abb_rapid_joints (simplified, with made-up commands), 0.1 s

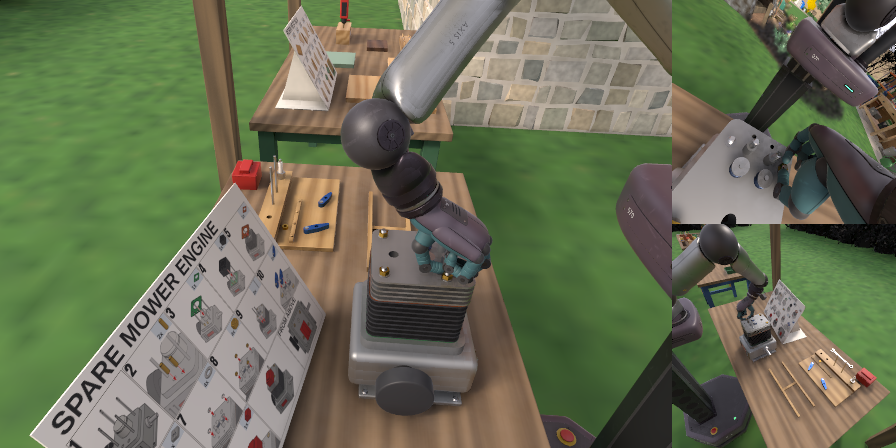R joints 39 59 54 104 147 -79 38, 376 1 215, 0 0 -100, -99 10 0, 2, tips 17 34 106, 18 58 109, 6 44 65, -10 40 58, -22 40 53. Torso joints 785. Base. Camera 512 459 628, 3 -81 -59, -100 -6 3
MoveAbsJ [38.9,59.3,53.6,103.9,146.5,-79.0,38.2], v10, fine, tool0;
g_MoveTo 1.6;
Set_thumb [16.8,34.4,106.3];
Set_index [18.2,57.9,109.0];
Set_middle [6.4,44.1,65.4];
Set_ring [-9.9,40.3,58.1];
Set_little [-21.6,40.1,52.8];
Set_torso [785.0];
Set_base [0.0,0.0,0.0];

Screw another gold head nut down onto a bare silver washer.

MoveAbsJ [32.6,59.0,54.6,106.6,134.2,-84.9,23.6], v300, fine, tool0;
g_MoveTo 5.0;
Set_thumb [16.7,30.9,106.8];
Set_index [18.2,60.9,109.0];
Set_middle [6.4,44.1,66.5];
Set_ring [-9.9,40.2,58.9];
Set_little [-20.9,39.8,53.6];
Set_base [0.0,-0.2,0.0];
